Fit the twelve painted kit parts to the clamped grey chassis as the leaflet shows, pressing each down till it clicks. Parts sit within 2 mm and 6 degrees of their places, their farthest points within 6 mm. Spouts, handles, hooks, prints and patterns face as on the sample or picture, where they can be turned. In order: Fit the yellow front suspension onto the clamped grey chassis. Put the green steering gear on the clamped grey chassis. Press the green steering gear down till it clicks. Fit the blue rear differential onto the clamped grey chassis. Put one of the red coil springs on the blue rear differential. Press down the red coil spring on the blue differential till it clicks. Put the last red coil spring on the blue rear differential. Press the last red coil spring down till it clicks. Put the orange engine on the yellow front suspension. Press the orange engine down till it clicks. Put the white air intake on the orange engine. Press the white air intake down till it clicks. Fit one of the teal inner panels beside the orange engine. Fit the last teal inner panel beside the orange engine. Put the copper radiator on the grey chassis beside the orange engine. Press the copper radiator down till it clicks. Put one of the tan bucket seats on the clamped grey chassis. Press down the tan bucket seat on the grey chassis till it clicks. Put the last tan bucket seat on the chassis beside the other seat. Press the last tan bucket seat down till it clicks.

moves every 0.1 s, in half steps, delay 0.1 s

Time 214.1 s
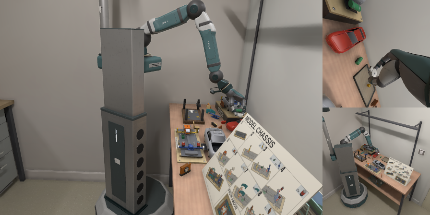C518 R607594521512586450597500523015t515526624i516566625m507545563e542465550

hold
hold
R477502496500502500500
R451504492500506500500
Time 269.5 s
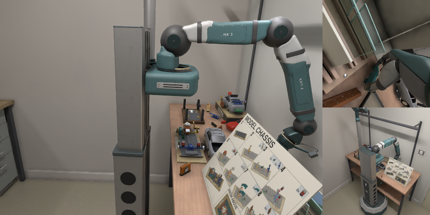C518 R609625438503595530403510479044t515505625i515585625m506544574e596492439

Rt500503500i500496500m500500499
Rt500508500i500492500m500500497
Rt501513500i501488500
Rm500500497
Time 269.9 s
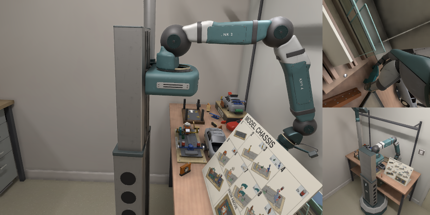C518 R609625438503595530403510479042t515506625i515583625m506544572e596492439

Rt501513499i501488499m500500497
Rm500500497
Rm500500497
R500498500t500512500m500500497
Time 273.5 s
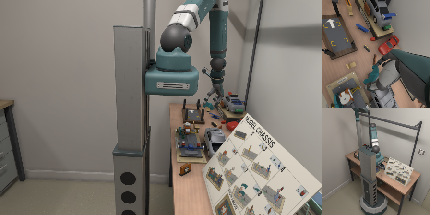C518 R566586536458590486578543546042t515507624i515583625m506545562e551443505

R449478522510456485500
R462486517506468490500
R478494510502484494500
hold
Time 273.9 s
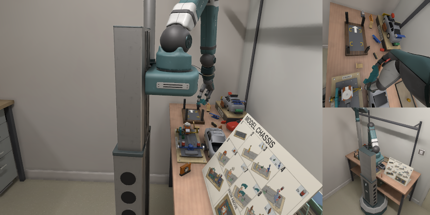C518 R559583539470594482567534566042t515507624i515583625m506545562e544440505

R496500502499500502500
hold
hold
hold
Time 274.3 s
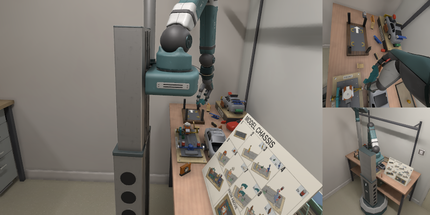C518 R558583539470594482567535566042t515507624i515583625m506545562e544440506

B494500497
B484500492
B471500486
R496498499501500498500 B460501482
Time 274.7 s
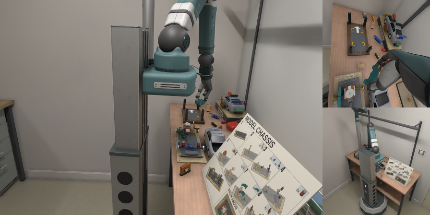C518 R554583538469593482568535565042t515507624i515583625m506545562e539440505

B451501477
B444501475
B438501472
B434502469
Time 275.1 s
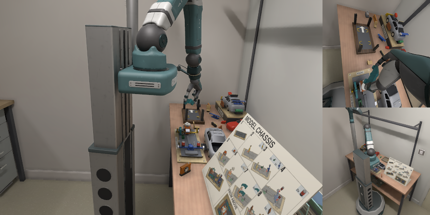C518 R537583536468594485573534560042t515507624i515583625m506545562e519439504

B433502468
B435502471
B438502472
B443501474
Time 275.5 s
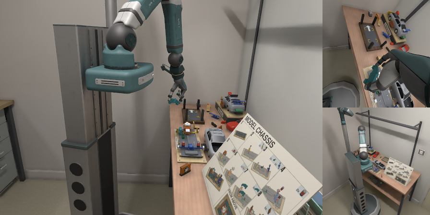C518 R518583535467594488577534553042t515507624i515583625m506545562e501439505

B451501478
B460501481
B470501485
B481500492
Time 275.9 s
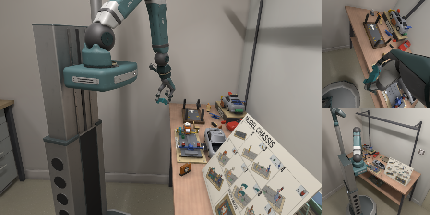C518 R503583536467594490581534548042t515507624i515583625m506545562e482439507

B493500498
B506500499
B519500496
B531500493
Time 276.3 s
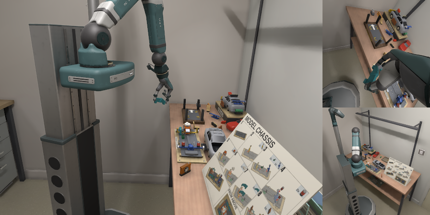C518 R503583535467594490581534547042t515507624i515583625m506545562e482439506

B541500491
B550500489
B557499487
B562499486
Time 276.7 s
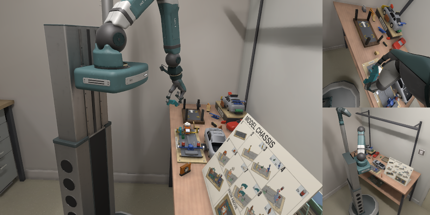C518 R525583526466594491583534545042t515507624i515583625m506545562e502439498

B565499488
B566499489
B565499488
B560499489
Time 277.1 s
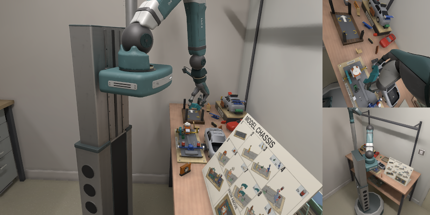C518 R550583514466594492584534542042t515507624i515583625m506545562e523439489

B554500490
B546500492
B536500493
B524500494
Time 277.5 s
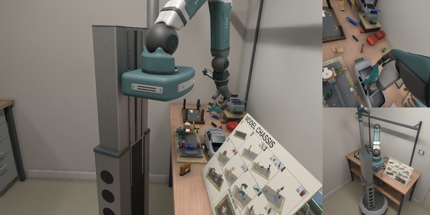C518 R572583504466594493585534540042t515507624i515583625m506545562e545439478

B512500497
hold
hold
hold
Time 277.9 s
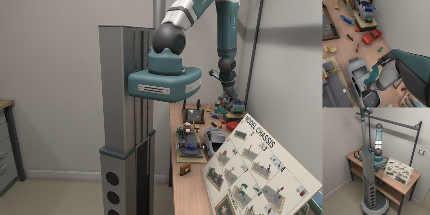C518 R577583501466594493586534539042t515507624i515583625m506545562e552439475

hold
hold
hold
R497500503500498500500
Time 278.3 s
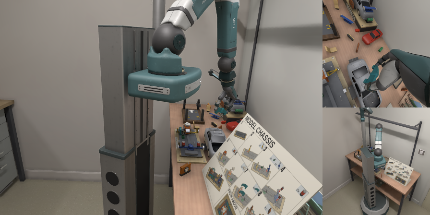C518 R577583501466594494586534539042t515507624i515583625m506545562e552439475

R491508511501488496500
R480518520499476492500
R468530531500462487500
R458538540500450482500
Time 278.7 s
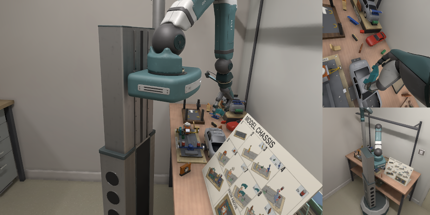C518 R574586504471595489581531550042t515507624i515583625m506545562e551441477

R449544543500444479500
R445546542500442479500
R443546541500442479500
R442546540501442477500
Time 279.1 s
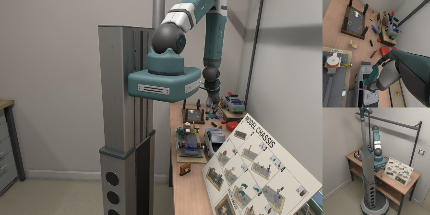C518 R563596513495598481554519582042t515507624i515583625m506545562e549451492

R439548537503442476500
R436548534503442476500
R438548531503444476500
R442548527503450479500
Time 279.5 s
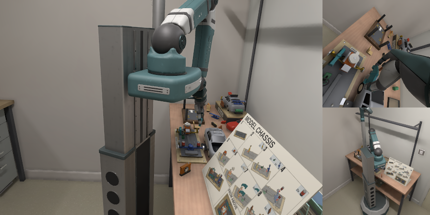C518 R553605519518597484522512597042t515507624i515583625m506545562e545460502

R462552517502468486500
R479552509502486494500
R493534502501496498500
R497512500
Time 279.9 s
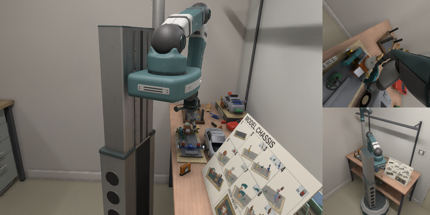C518 R547616523529595490503510599042t515507624i515583625m506545562e541474512

hold
hold
hold
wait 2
R498504499
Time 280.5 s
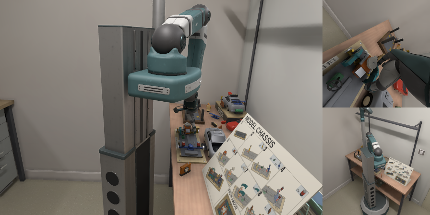C518 R547617523529595490503510599042t515507624i515583625m506545562e541476512

R498508499
hold
hold
R498502499
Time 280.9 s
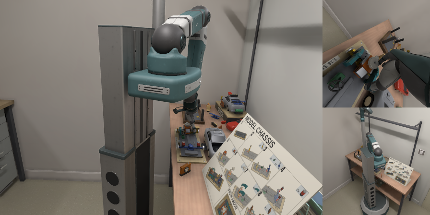C518 R547618523529595490503510599042t515507624i515583625m506545562e541477513

R498506499
R500508500
R500506500
R498504499
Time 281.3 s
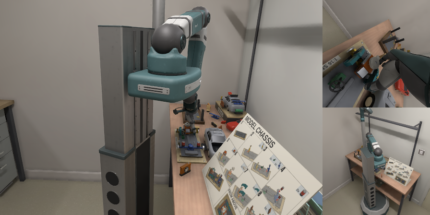C518 R547619523529595490503510599042t515507624i515583625m506545562e541478513

hold
Rt502513500
hold
hold
Rt502523498i501479497m500500502
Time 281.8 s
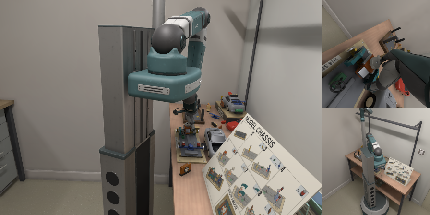C518 R547619522529595490503510599042t515507625i515583625m506545562e541478513

R500500500t503536494i503466492
Rt504541492i504462490m500500501
Rt504542491i505461489
R500504500m500500499
R500508497
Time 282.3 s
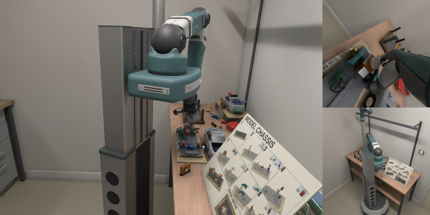C518 R547620523529595490503510599040t515508625i516582625m506545564e541479513

R500510497i504460489
R498512499
R500516497
R500518497
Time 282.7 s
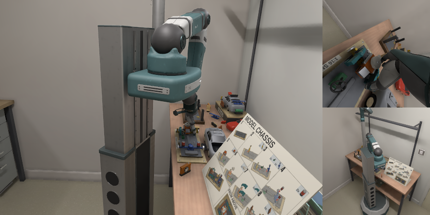C518 R547620522530595490503509600040t514508625i516582625m506545563e541479513

R500518497
hold
hold
R497518497
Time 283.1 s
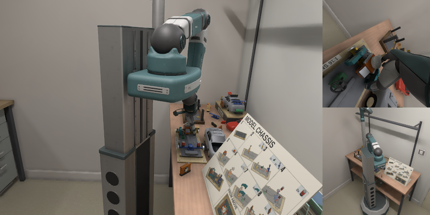C518 R547620522530595490503509600040t514508625i516582625m506545563e541480513

R497520497
R500520497
R500520497t504541491
hold
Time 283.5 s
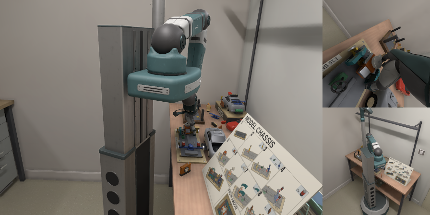C518 R547621522530595491503509600040t513508625i516582625m506545563e541480513

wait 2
R498514499t502521498i501479497
R498508499t500499500i500499500
R500502500t500498500i500502500
R500498500t500496500i501504500
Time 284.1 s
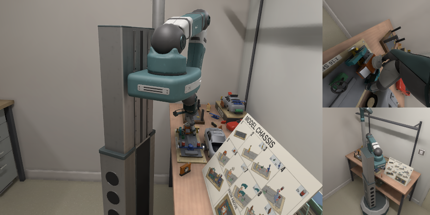C518 R547621522529595490503509600044t513505624i515584625m506545563e541480513

R500496500t501492500i501510500m500499503
Rt501492500i500512500m500500506
Rt502496500i500507500m500500506
Rt501500500i499501500m500500506
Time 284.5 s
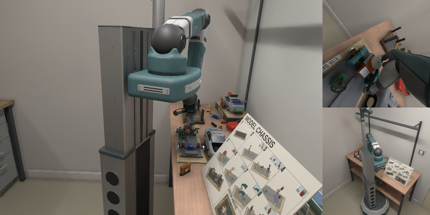C518 R547620522529595490503510599057t514498624i516595625m506544567e541479513

Rt501502500m500499505
Rm500499504
hold
hold
R501484498
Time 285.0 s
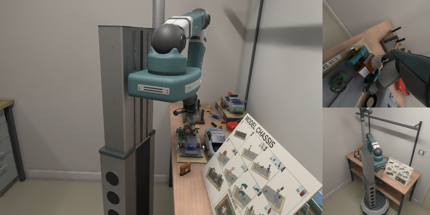C518 R547620522529595490503510599054t515499624i515594625m506543574e541479513

R504466495500502500500
R516444487499508502500
R532428478497514503500
R554420465495520503500
